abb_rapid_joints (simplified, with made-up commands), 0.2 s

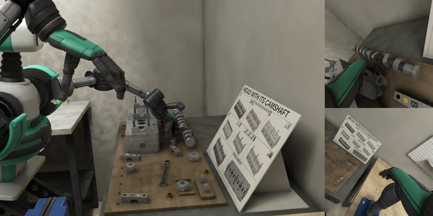R joints 138 84 -73 122 -79 106 -141, 351 -318 1214, 1 0 -100, 100 1 1, 96, tips 15 -12 123, 21 106 124, 4 106 125, -13 107 122, -28 104 102. L joints 100 47 -99 102 56 -98 115, 553 249 888, 0 0 -100, -49 -87 0, 31, tips 15 -23 125, 24 -69 125, 6 -69 125, -10 -40 66, -21 -39 59. Torso joints 215. Base. Camera 465 -941 1341, 5 97 -26, 100 -6 -5
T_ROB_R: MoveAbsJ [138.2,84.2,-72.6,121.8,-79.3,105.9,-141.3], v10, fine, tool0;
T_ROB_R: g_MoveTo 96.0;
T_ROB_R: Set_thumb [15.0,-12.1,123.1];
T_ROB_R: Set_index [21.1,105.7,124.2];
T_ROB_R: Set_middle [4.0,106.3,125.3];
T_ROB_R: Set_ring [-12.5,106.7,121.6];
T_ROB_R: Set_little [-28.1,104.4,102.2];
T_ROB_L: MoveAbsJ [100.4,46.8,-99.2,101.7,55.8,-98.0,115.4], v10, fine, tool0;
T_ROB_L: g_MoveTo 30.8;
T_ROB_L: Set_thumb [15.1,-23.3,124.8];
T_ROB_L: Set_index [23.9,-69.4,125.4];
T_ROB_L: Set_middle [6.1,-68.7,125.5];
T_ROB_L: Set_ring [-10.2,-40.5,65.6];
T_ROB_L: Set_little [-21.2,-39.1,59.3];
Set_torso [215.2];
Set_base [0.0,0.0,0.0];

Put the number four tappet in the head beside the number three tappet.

T_ROB_R: Set_thumb [14.9,-12.0,123.1];
T_ROB_L: MoveAbsJ [100.5,46.8,-99.2,101.6,55.9,-98.1,115.4], v10, fine, tool0;
T_ROB_L: g_MoveTo 14.4;
T_ROB_L: Set_thumb [16.1,-32.3,122.8];
T_ROB_L: Set_index [23.6,-64.1,124.5];
T_ROB_L: Set_middle [6.1,-64.7,123.6];
T_ROB_L: Set_ring [-10.2,-40.5,62.6];
T_ROB_L: Set_little [-20.2,-39.1,56.4];
Set_base [0.2,0.0,0.0];
